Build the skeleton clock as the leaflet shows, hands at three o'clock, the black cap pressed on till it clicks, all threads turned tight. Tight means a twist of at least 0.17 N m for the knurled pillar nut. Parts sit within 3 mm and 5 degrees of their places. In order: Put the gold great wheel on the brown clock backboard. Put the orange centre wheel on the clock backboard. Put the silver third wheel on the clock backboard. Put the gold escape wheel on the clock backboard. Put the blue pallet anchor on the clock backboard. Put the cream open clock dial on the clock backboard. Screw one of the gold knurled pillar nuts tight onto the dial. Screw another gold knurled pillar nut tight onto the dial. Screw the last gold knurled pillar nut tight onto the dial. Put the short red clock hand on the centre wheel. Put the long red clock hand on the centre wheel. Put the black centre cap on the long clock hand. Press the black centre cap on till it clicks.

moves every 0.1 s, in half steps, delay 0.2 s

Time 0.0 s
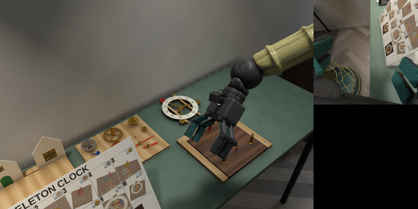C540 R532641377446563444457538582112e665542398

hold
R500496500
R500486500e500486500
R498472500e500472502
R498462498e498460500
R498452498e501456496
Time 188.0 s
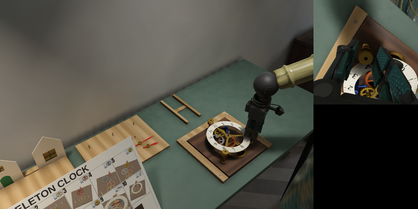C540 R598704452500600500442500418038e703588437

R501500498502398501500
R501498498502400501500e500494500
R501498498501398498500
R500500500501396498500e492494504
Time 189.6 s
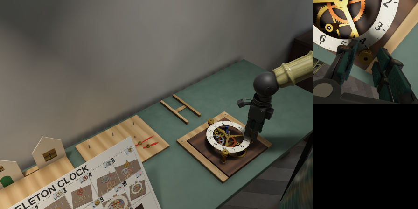C540 R598703452500600500553500585038e698580439

R498500499500570500500e507508498
R498500499500596500500
R498500499500600500500e509512497
R498500499500602500500
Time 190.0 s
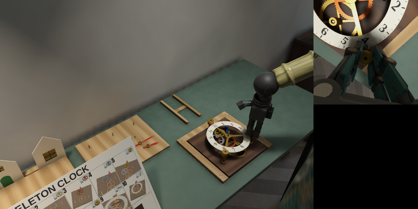C540 R598703452500600500555500583020e699581439

R498500499500600500493
R498500499500600500504e503510499
R498500499500600500500
R498500499500600500500e509510497
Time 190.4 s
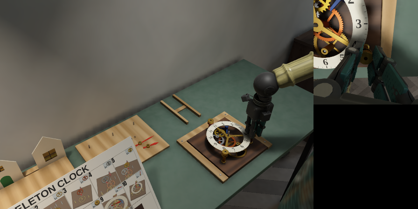C540 R598703452500600501598500522020e700582439

R498500499500600500500
R498500499500600500500e503510499
R498500499500598500500
R498500499499600502500e510510495
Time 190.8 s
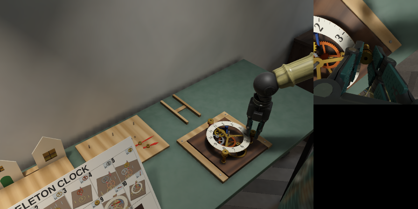C540 R598703452500600501590500457020e701584438

R498500499499600502500
R498500499500600500500e505512497
R498500499500600500500
R498500499500600500500
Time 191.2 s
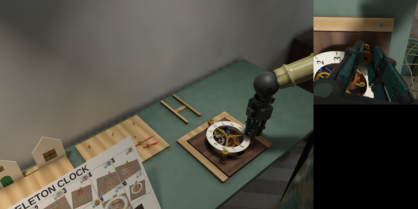C540 R598703452500600500536500407020e702586438

R498500499500600500500e503510499
R498500499499600502500
R498500499499600502500
R498500499500598500500
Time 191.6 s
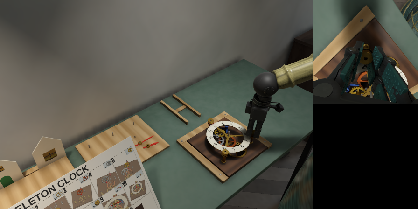C540 R598703452501600501453501412020e703588437

R498500499500598500500e505510497
R498500499500600500500
R498500499499600502500
R498500499499598502500e503510497
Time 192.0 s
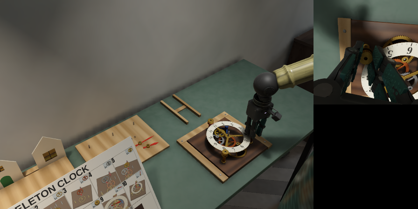C540 R598703452500600501409501459020e704590437

R498500499500600500500
R498500499500600500500
R498500499499600502500e505508497
R498500499499600502500
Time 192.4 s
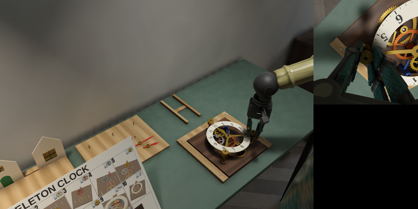C540 R598703452500600501410500543020e704591436

R498500499500598500500
R496498499500586500500e504510499
R496498499499550502500
hold
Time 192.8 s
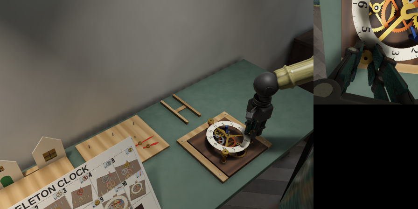C540 R598703452500600501463500593020e705592436

hold
R498498499500478500518
R498498499500452500500
R498500499500426500500
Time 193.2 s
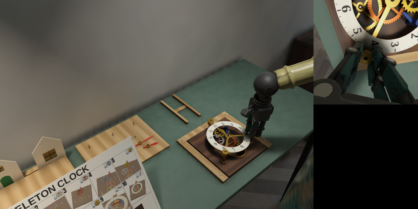C540 R598703452500600500485500599020e705593436

R498500499500406500500
R498500499500398500500e499494502
R501498498500398500500
R501500498500398500500
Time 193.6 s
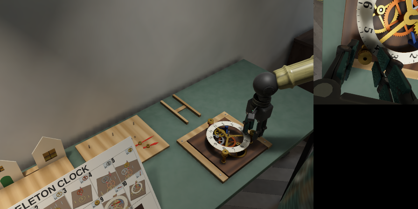C540 R598703452500600500438500578038e704592436

R500498500502398501500e496498501
R500500500502398501500
R500500500500398500500
R498498499500398500500e495496503
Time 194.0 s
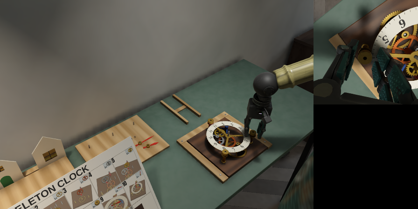C540 R598703452500600500401500512038e704591437

R499498497501398498500
R499500497501398498500
R498500499500398500500e499492502
R498498499500398500500
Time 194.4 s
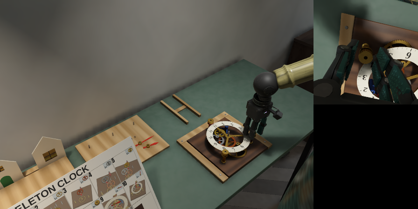C540 R598703452500600500421500439038e703589437

R501500498500398500500
R501500498500398500500e497494501
R498498499502398501500
R499498497500398500500
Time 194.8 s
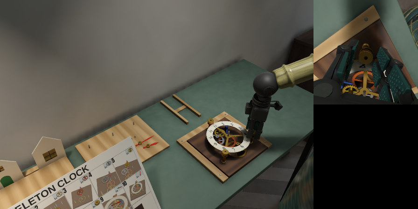C540 R598703452500600500487500401038e702587438

R500498500500398500500e497494501
R500500500500398500500
R501500498500398500500
R498498499502398501500e497492501
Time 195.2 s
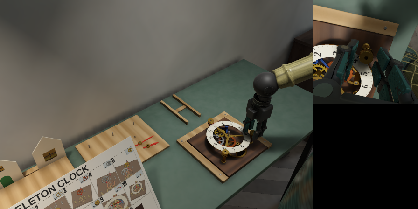C540 R598703452500600500560500420038e702585438

R498498499502398501500
R501500498500398500500e493496502
R498500499500398500500
R498500499500398500500e495492503
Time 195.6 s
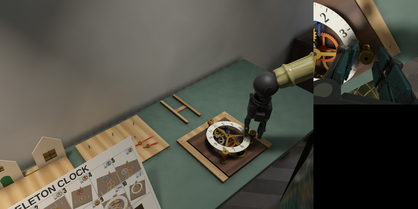C540 R598703452500600501597500476038e701584438

R498498499500398500500
R501498498500398500500e497490501
R501498498502402501500
R500500500502418501500
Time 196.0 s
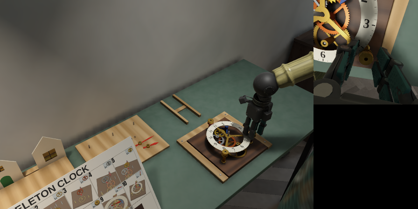C540 R598703452500600500581500559038e699581439

R498500499500448500476e495496503
R498500499501510498500
R500500500500570500500e505510497
R500498500500596500500
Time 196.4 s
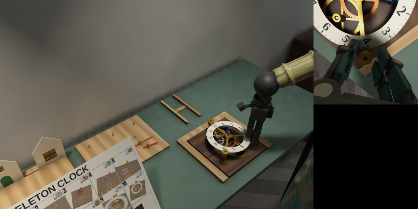C540 R598703452500600500534500594038e698580439

R498498499500600500500e505514497
R498498499500600500500
R498498499500600500493
R498498499500600500504e509510497
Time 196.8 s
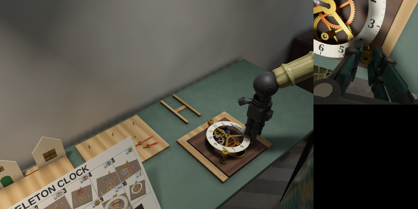C540 R598704452500600500582500557020e699582439

R498498499500600500500
R498498499500600500500
R498498499500600500500e508512496
R498498499500600500500
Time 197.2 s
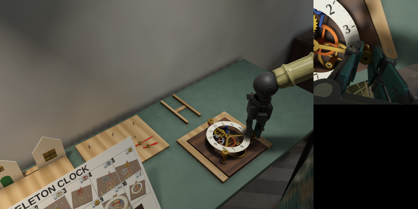C540 R598704452500600500599500484020e700584439

R498498499500600500500
R498498499500600500500e503508499
R498498499500600500500
R498498499499600502500
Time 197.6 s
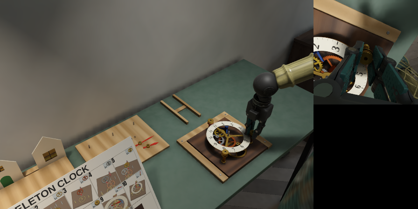C540 R598704452500600500561500421020e701585438

R498498499499600502500e506512496
R498498499500600500500
R498498499500600500500
R498498499500598500500e505508497
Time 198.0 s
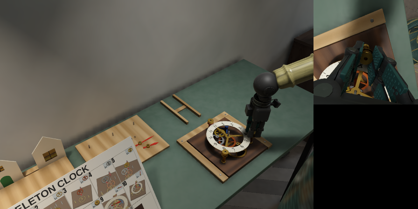C540 R598704452500600500499500400020e702587437

R498498499500600500500
R498498499500600500500e505510497
R498498499500600500500
R498498499500598500500
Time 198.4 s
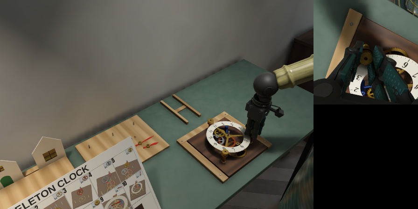C540 R598704452500600500424500435020e703589437

R498498499500600500500e505510497
R498498499500600500500
R498498499500600500500
R498498499500600500500
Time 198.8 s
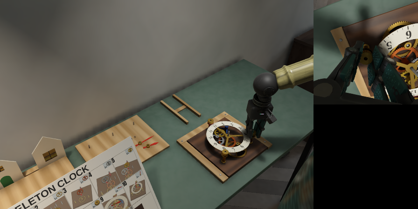C540 R598704452500600500400500496020e704591437

R498498499499602502500e506510496
R498498499499600502500
R498498499500600500500
R498498499500586500500e504508499
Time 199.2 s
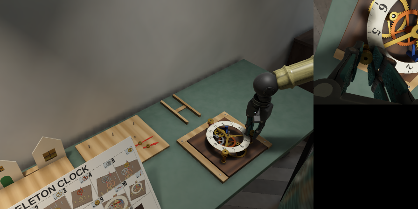C540 R598704452500600500432500573020e705592436

R498498499500548500500
hold
R498498499500502500500
hold
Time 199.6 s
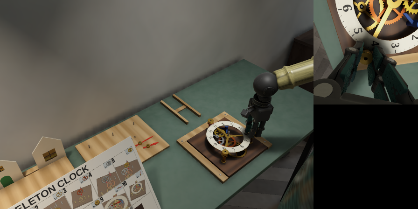C540 R598704452500600500484500599020e705593436

hold
R498498499500478500518
R498498499500452500500
R498498499500426500500
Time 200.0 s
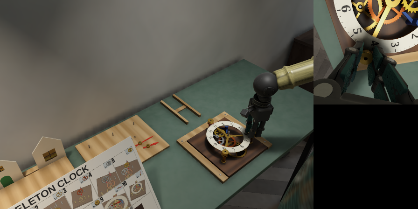C540 R598704452500600500483500599020e705593436

R498500499500408500500e502498501
R498500499500400500500
R501500498500398500500
R501498498500396500500
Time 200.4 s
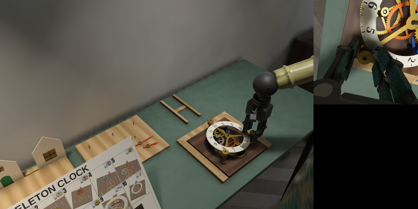C540 R598704452500600500437500578038e705592436

R501498498502398501500e503494499
R500500500502398501500
R500500500500398500500
R498498499501398498500e497492503
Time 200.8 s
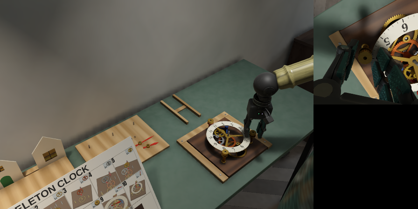C540 R598704452500600501400500502038e704591436

R499500497501398498500
R499500497500400500500e497498501
R498498499500398500500
R500498500500398500500
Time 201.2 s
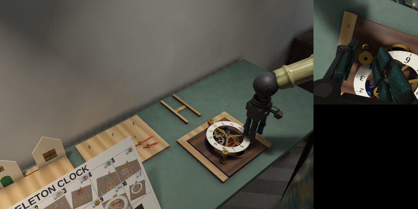C540 R598704452500600500427500431038e703589437

R498498499500398500500e499490502
R498500499502396501500
R501500498502398501500
R501498498500398500500e500494500
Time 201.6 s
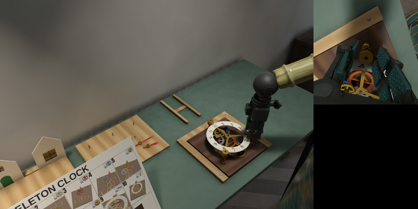C540 R598704452500600500487500401038e702587437

R498498499500398500500
R498500499500400500500
R500498500501398498500e492492504
R501498498503398499500
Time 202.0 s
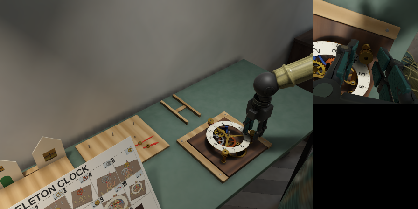C540 R598704452500600500560500420038e702586438

R501500498502398501500e496496501
R498500499500398500500
R498500499500398500500e495492503
R498498499500398500500
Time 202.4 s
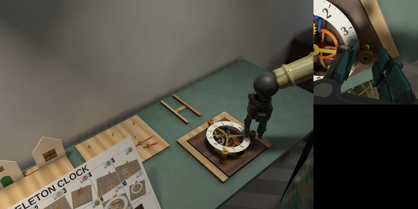C540 R598704452500600501600500495038e701584438

R501498498500398500500e493494502
R500498500500398500500
R501500498500400500500e497492501
R498500499500418500500
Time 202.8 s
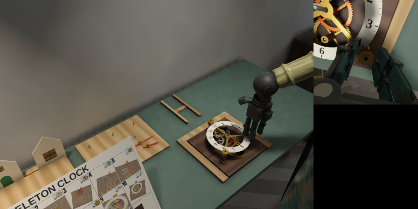C540 R598704452500600500575500567038e699582439

R498500499500448500476
R498498499500512500500
R501498498500570500500e508510496
R498498499500596500500
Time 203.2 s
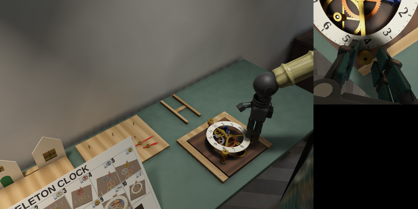C540 R598704452500600500533500594035e698580440

R498498499500600500500e505512497
R498498499500600500493
R498498499500600500500e508514496
R498498499500600500504
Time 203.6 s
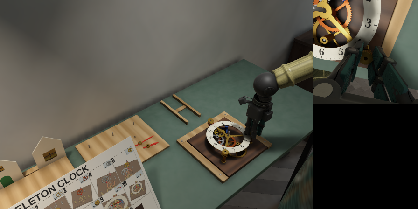C540 R598704452500600500582500557020e699582439

R498498499500600500500
R498498499500600500500e505512497
R498498499500600500500
R498498499500600500500
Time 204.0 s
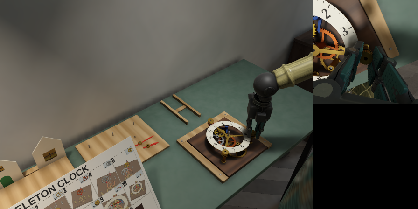C540 R598704452500600500597500475020e700584439

R498498499500598500500e505510497
R498498499500600500500
R498498499500600500500
R498498499500600500500e503508499
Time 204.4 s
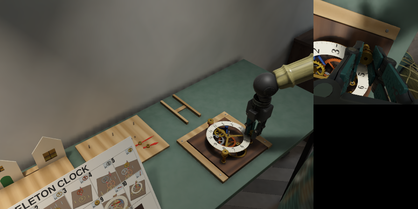C540 R598704452500600501553500415020e702586438

R498498499500600500500
R498498499499602502500
R498498499499600502500e506512496
R498498499500600500500
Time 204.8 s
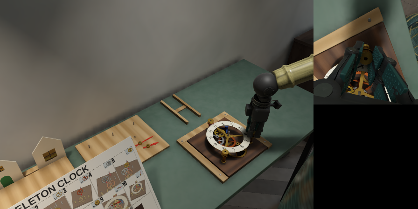C540 R598704452500600501489501401020e702587438

R498498499500598500500
R498498499500600500500e505510497
R498498499500600500500
R498498499499600502500
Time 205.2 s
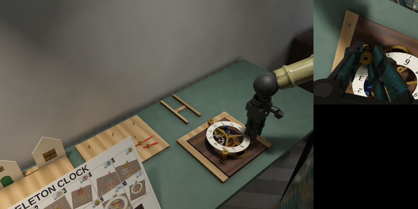C540 R598704452500600501418501443020e703589437

R498498499499600502500
R498498499500600500500e505510497
R498498499500600500500
R498498499500600500500
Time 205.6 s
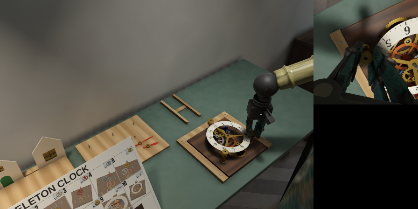C540 R598704452500600501401500515020e704590437

R498498499500600500500e503508499
R498498499499600502500
R498498499499600502500
R498498499500588500500
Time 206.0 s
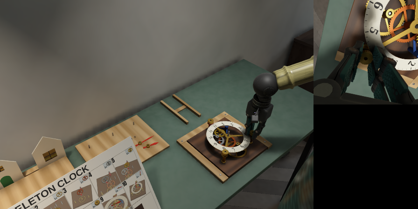C540 R598704452500600501439500579020e704592436

R498498499500550500500
hold
hold
R498498499500478500518e504506499
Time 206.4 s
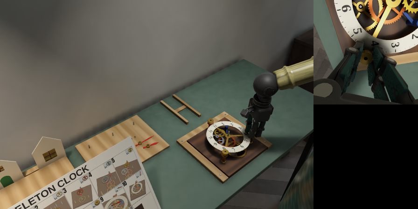C540 R598704452500600500485500599020e705593436

R498498499500452500500
R498498499500426500500
R498500499500406500500
R499500497500398500500e495496503
